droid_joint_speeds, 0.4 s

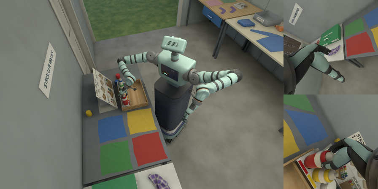R joints 60 67 -55 124 82 -116 122, 474 -248 180, -3 -10 -99, 94 -33 1, 37, tips 14 11 105, 18 60 105, 3 60 106. L joints 31 125 -11 117 128 -66 48, 415 379 397, 0 0 -100, -100 0 0, 81, tips 13 10 103, 18 -89 104, 3 -90 105. Torso joints 272. Base. Camera 1024 578 1356, -44 -46 -77, -66 75 -7

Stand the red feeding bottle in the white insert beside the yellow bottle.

[-0.06, -0.03, -0.02, -0.02, -0.10, 0.05, -0.02, 0.73, 0.000, 0.000, 0.000, 0.000, 0.000, 0.000, 0.000, 0.000, 0.000, 0.00, 0.00, 0.00, 0.00, 0.00, 0.00, 0.00, 0.00, 0.000, 0.000, 0.000, 0.000, 0.000, 0.000, 0.000, 0.000, 0.000, 0.000, 0.000, 0.000, 0.000]
